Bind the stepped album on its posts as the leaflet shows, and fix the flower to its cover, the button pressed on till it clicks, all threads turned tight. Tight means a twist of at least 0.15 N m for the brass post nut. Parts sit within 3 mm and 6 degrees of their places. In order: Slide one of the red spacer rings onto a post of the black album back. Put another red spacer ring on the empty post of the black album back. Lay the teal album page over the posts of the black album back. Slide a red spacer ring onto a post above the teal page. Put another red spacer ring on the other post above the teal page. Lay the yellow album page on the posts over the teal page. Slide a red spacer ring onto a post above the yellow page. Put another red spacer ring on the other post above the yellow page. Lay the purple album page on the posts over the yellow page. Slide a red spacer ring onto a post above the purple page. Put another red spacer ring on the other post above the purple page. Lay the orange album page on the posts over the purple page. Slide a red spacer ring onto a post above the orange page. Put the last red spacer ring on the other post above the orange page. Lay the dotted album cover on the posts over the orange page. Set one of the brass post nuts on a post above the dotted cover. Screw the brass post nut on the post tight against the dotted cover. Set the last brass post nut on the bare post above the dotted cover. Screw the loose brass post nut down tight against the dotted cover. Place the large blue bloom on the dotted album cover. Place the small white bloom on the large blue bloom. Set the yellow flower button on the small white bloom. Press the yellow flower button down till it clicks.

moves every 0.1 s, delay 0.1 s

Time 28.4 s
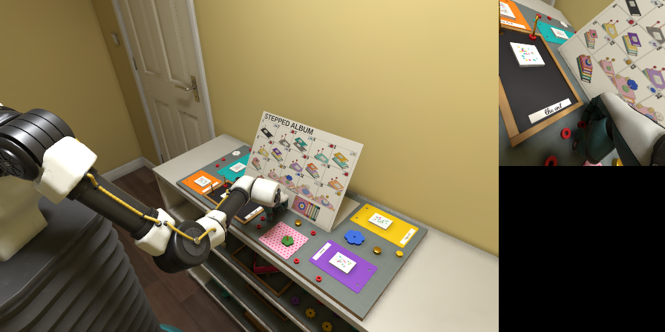C534 R502695446501600501528499596006t518530606i518559608m506544574r490540566l479539560e449630360

Rt500504498i500498498m500500497r500500497l500500498
hold
Rt500503499i500497499m500500497r500500497l501500497
Rm500500497r500500497l501501497
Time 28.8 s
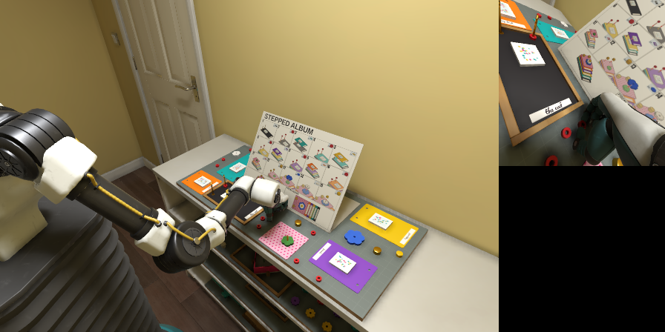C534 R502695446500600501528499596003t518533605i518559607m506544572r490540564l479539558e449631359

Rm500500497
Rm500500497r500500497l500500498
Rm500500497r500501497l500501498
R499498500
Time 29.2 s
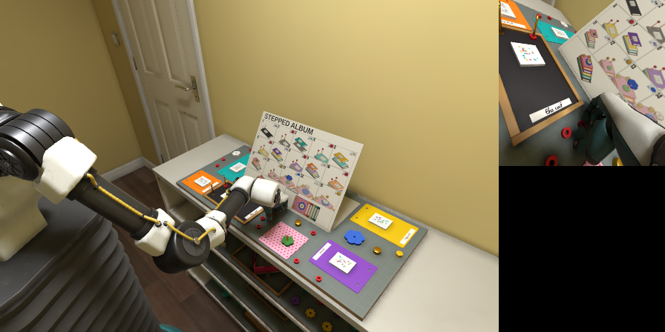C534 R502695446501600501528499596003t518533606i518559607m506544568r490540560l479539555e449630359

R499492500
R498483499
R492472496500501500500
R483467490
